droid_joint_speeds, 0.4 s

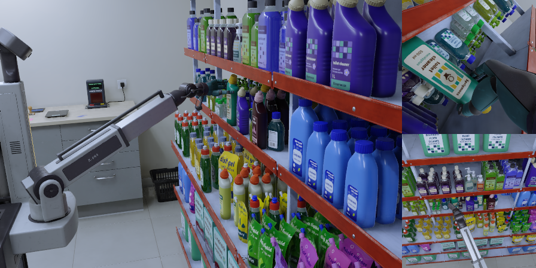R joints -20 113 255 -3 -26 -87, 908 282 495, 95 -31 -5, 31 95 -3, 67, tips 13 6 123, 21 88 123, 5 87 123, -12 86 120, -28 82 106. Torso joints 513. Base. Camera 328 -1575 832, 21 94 -27, 97 -23 -4

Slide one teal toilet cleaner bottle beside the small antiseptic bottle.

[0.00, 0.00, 0.000, 0.00, 0.00, 0.00, 0.17, 0.001, -0.023, -0.002, 0.000, 0.019, -0.003, -0.001, 0.018, 0.000, 0.000, 0.018, 0.000, 0.000, 0.018, -0.006, 0.000, 0.000, 0.000, 0.000]
